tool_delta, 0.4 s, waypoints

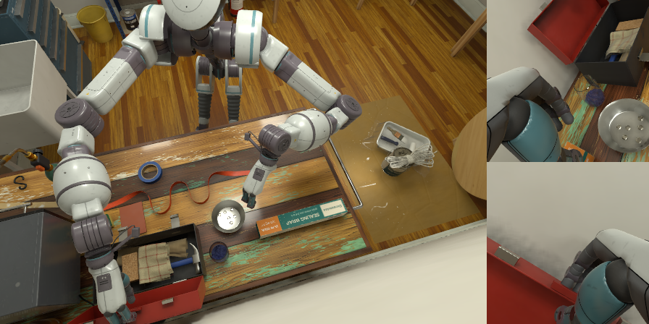R -325 864 -40, 9 93 -35, 24 -37 -90, 25, tips 22 36 153, 30 81 154, 6 81 155. L 41 952 338, 2 100 -6, 42 5 91, 39, tips 21 -28 153, 30 -88 154, 6 -88 155. Base. Camera 1192, 0 90 44, 100 0 0

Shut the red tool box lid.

R499465478491501499491t501507498i500496499m500497499 L501500499500500500499t500500500 B500500500
